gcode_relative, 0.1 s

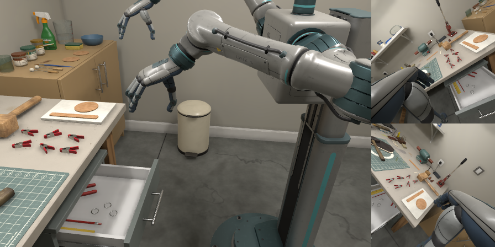R 576 -165 564, 0 0 -100, 100 10 0, 93, tips 15 -10 122, 21 103 119, 4 105 123, -13 105 119, -28 101 98. L 489 254 485, 10 0 -100, -100 -2 -10, 75, tips 15 -3 122, 21 -92 122, 4 -93 123, -12 -94 120, -28 -93 103. Camera 420 909 798, -2 -87 -49, -100 2 1

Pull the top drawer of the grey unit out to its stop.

T2 G91 G1 X-3.4 Y-8.1 Z-21.4 A-0.1 B-0.6 C-0.6 S75.0
